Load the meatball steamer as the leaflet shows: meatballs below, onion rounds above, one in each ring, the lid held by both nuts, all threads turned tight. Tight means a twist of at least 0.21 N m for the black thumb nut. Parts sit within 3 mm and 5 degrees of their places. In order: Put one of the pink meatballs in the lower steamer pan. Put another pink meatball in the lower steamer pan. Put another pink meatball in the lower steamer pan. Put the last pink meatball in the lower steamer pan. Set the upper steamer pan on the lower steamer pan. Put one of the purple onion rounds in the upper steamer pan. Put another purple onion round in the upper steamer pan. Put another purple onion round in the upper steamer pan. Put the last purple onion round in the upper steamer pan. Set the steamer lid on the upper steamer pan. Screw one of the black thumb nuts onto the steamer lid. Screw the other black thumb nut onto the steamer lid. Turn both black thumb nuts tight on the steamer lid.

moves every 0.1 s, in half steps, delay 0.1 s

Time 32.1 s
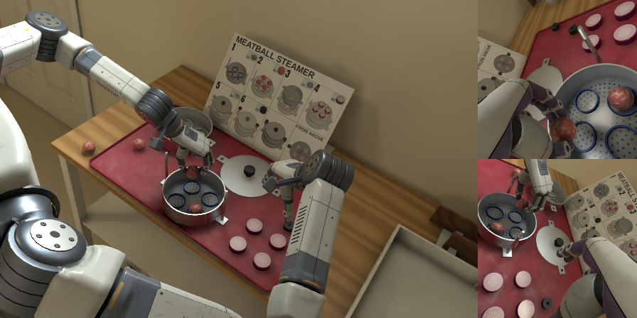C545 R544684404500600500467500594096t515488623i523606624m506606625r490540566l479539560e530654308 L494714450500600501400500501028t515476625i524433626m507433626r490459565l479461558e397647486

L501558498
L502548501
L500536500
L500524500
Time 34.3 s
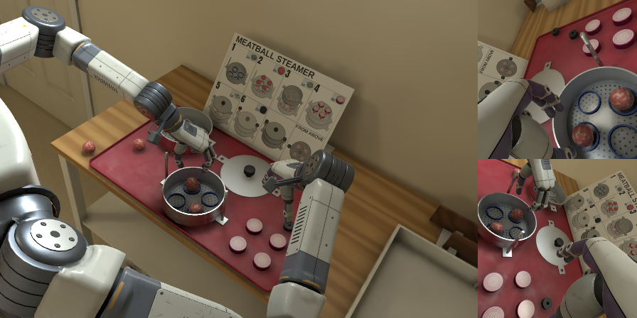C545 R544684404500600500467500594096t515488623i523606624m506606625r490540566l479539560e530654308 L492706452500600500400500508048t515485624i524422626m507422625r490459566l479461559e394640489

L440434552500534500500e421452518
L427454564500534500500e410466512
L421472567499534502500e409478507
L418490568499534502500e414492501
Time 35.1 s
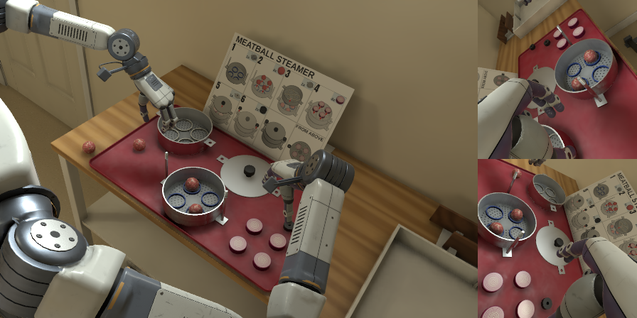C545 R544684404500600500467500594096t515488623i523606624m506606625r490540566l479539560e530654308 L460699479500600500416500554048t515485624i524422626m507422625r490459566l479461559e363634490

L437566553500534500500
L455578540500532500500
L474578525500528500500
L488552510500518500500
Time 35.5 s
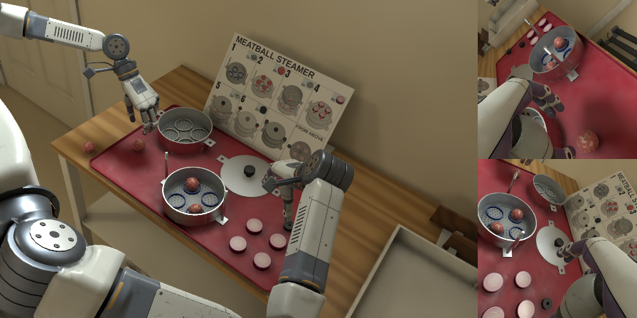C545 R544684404500600500467500594096t515488623i523606624m506606625r490540566l479539560e530654308 L452712486500600500428500569048t515485624i524422626m507422625r490459566l479461559e361640489

hold
hold
hold
hold
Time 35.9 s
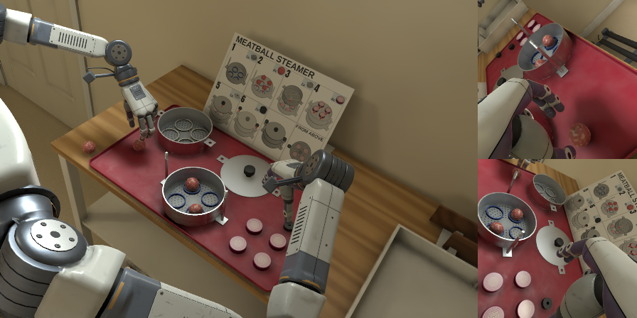C545 R544684404500600500467500594096t515488623i523606624m506606625r490540566l479539560e530654308 L451715486500600500430500572048t515485624i524422626m507422625r490459566l479461559e362641489

L500536500
L501568498e519522498
L499574497
L500552500
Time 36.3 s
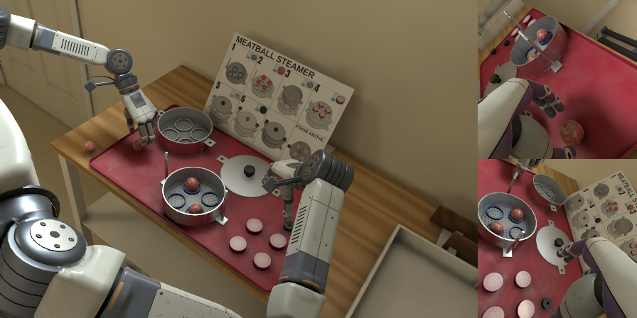C545 R544684404500600500467500594096t515488623i523606624m506606625r490540566l479539560e530654308 L451725486500600500430500572048t515485624i524422626m507422625r490459566l479461559e364644489

L500530500
hold
hold
hold
Lt500494500i500506500m500505500
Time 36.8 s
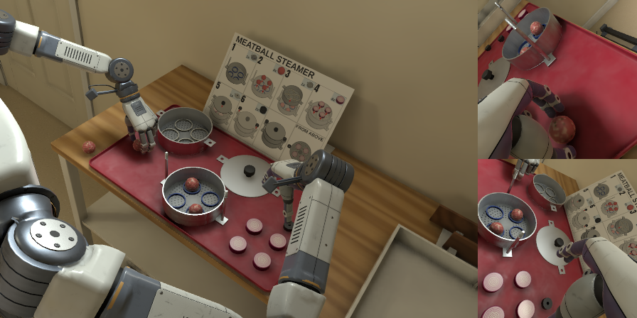C545 R544684404500600500467500594096t515488623i523606624m506606625r490540566l479539560e530654308 L451728486500600500430500572048t515485624i524422626m507422625r490459566l479461559e365646488

hold
Li500506500m500505500
Lt500495500i500504500m500505500
Lt500497499m500502499
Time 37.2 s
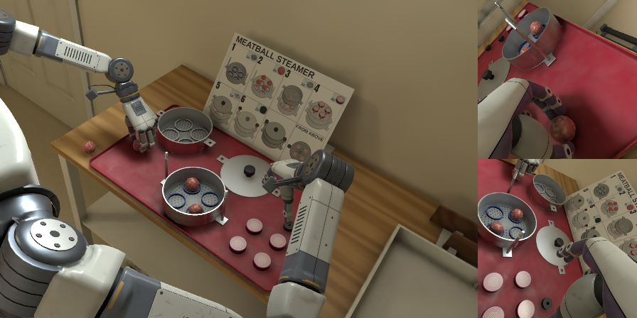C545 R544684404500600500467500594096t515488623i523606624m506606625r490540566l479539560e530654308 L451728486500600500430500572035t515479625i524429626m507428626r490459566l479461559e365646488

Lt501493499i499505499m500504499r500500499l500500499
Lt501489497i499507498m500506498r500500497l500500497
Lt501489498l501500497
L500490500r500500497
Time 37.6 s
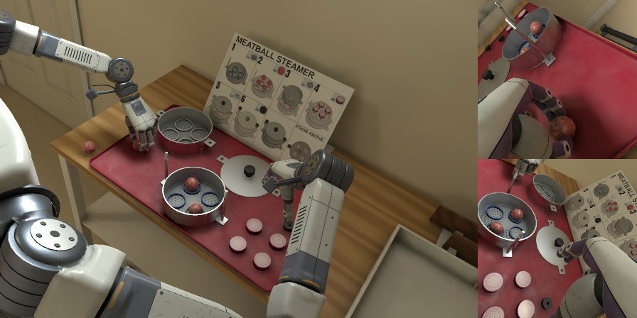C545 R544684404500600500467500594096t515488623i523606624m506606625r490540566l479539560e530654308 L451728486500600500430500572023t516472623i523434624m507433624r490459563l479461557e365646488

L500472500t500496500i500502500m499502500r500500497l501499498
L505444496500506500500t500498500l500500498
L514414489500516500500t500499500m500501500r500500497l500500498
L530402477499524502500t500499500i500502500r500499498l500499498e526464511
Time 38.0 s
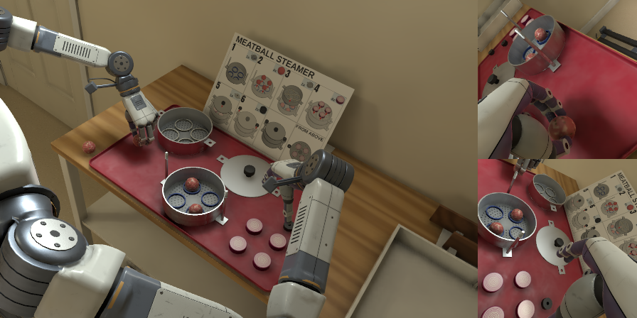C545 R544684404500600500467500594096t515488623i523606624m506606625r490540566l479539560e530654308 L453715484501600500435500576025t515473624i523434625m506433625r490459560l479460554e364643489

L549408462499526502500t500499500m500501500r500499500l500499500
L566426446499528502500t500499500i500501500r500500502l500500502
L579442437500530500500t500499500
L586458434500528500500t500499500r500501503l500501502
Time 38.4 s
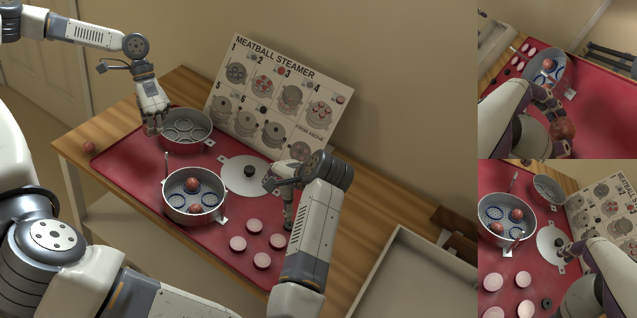C545 R544684404500600500467500594096t515488623i523606624m506606625r490540566l479539560e530654308 L464702475500600500450500586027t515474624i524433625m506432625r490459561l479460555e376638491

L588470430500528500500m500501500l500501502e605496493
L588482428500528500500t500499500e613492486
L591492428500530500500r499500501
L591504428500528500500r499500501l501500501
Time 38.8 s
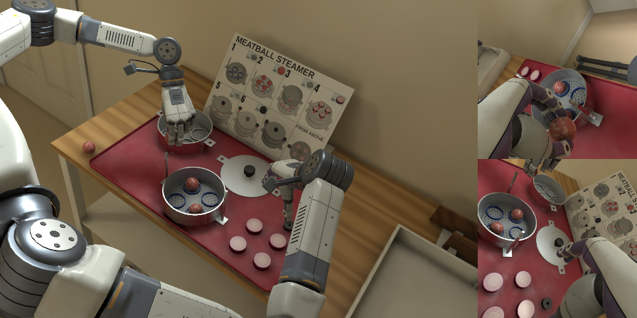C545 R544684404500600500467500594096t515488623i523606624m506606625r490540566l479539560e530654308 L482698461500600500468500595028t515476625i524433625m506432625r490460563l478461557e399638488

L589514427500528500500
L587528428500528500500r500500501e614518444
L581542434501528498500l500500501e610522435
L569558444501528498500e597530429
